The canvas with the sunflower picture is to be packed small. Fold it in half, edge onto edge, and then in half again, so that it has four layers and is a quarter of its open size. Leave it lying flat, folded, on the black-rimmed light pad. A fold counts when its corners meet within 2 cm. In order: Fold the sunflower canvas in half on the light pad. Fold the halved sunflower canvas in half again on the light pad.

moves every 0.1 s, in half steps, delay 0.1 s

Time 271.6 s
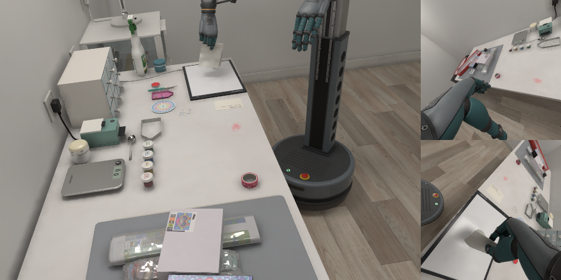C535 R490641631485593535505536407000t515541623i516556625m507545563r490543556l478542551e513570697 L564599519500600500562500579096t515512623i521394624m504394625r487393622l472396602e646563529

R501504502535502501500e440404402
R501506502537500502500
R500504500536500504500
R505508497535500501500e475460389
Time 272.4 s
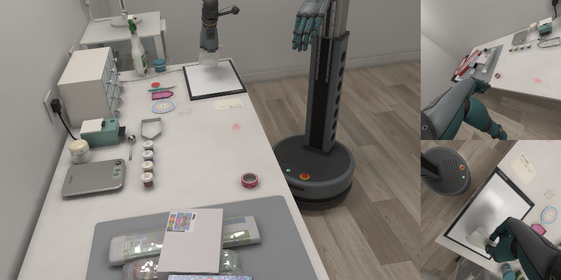C535 R490644633483560578503580440000t515541623i516556625m507545563r490543556l478542551e497546653 L565599519500600500562500579096t515512623i521394624m504394625r487393622l472396602e646563529

R502504501516500500500e513488423
hold
R503498503499500502500
hold
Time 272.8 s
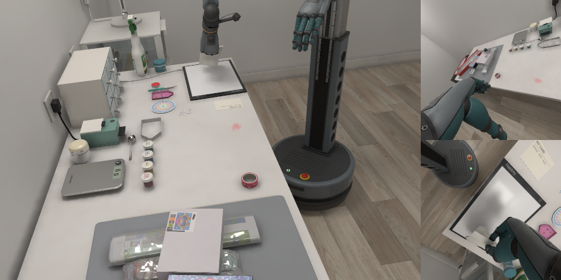C535 R490644633482548586503587452000t515541623i516556625m507545563r490543556l478542551e499544639 L565599519500600500562500579096t515512623i521394624m504394625r487393622l472396602e646563529

hold
hold
hold
hold
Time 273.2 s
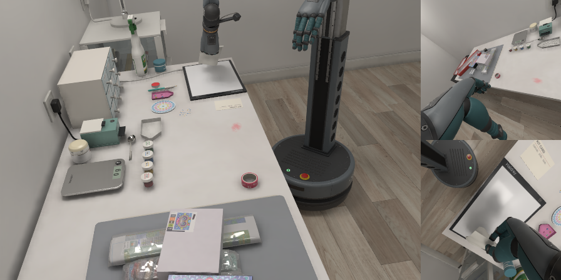C535 R490644633482548586502587451000t515541623i516556625m507545563r490543556l478542551e499544639 L565599519500600500562500579096t515512623i521394624m504394625r487393622l472396602e646563529

hold
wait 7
R502498501
L502502501
L502506501
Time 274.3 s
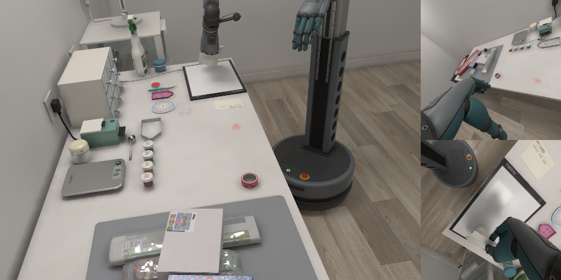C535 R490644633482548586502587451000t515541623i516556625m507545563r490543556l478542551e499544639 L565599519500600500562500579096t515512623i521394624m504394625r487393622l472396602e646563529

Re501508502 L504510501e498512499
L503514503e498518499
R501496502e502510507 L501518502e498520499
Re502510507 L501520502e496522499
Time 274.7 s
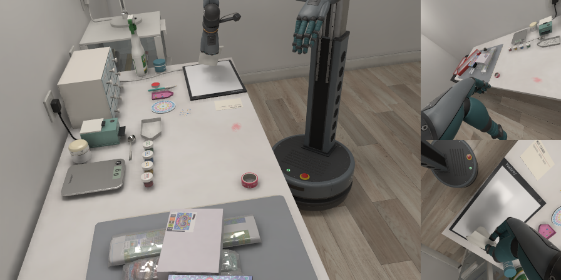C535 R490644633482548586502587451000t515541623i516556625m507545563r490543556l478542551e500545640 L565602519500600500562500579096t515512623i521394624m504394625r487393622l472396602e647565529

Re504512509 L502526501e498528499
Re504514509 L502530501e498532499
Re506516510 L502532501e498534499
Re505516512 L502534501e498536499
